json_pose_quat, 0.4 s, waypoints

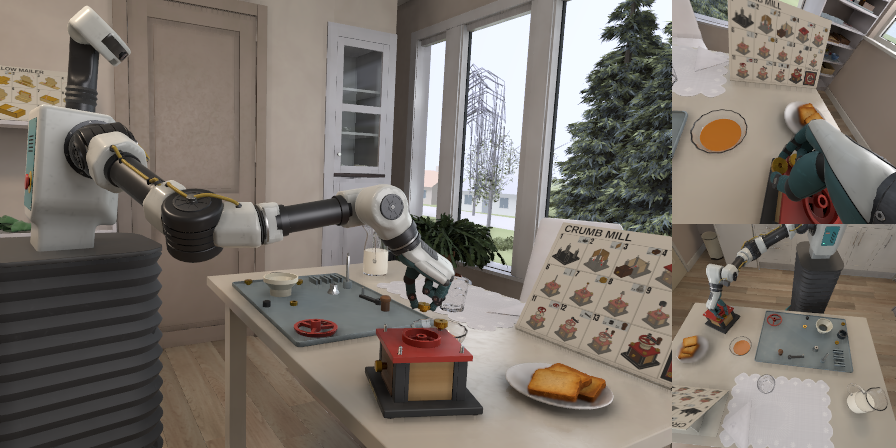R 485 -661 887, 15 25 -96, 73 -68 -7, 11, tips 16 27 124, 15 60 125, 7 45 62, -10 42 56, -22 42 51. Base. Camera -195 -1233 1143, 62 78 -12, 78 -62 3
{"arm": {"position": [0.485, -0.661, 0.887], "rotation": [0.088, -0.908, -0.390, -0.121], "gripper": 0.011, "thumb": [0.016, 0.027, 0.124], "index": [0.015, 0.060, 0.125], "middle": [0.007, 0.045, 0.062], "ring": [-0.010, 0.042, 0.056], "little": [-0.022, 0.042, 0.051]}, "base": [0.000, 0.000, 0.000]}

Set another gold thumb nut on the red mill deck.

{"arm": {"position": [0.444, -0.758, 0.898], "rotation": [0.055, -0.947, -0.285, -0.137], "gripper": 0.000, "thumb": [0.016, 0.041, 0.120], "index": [0.018, 0.047, 0.120], "ring": [-0.011, 0.042, 0.056], "little": [-0.021, 0.041, 0.051]}}
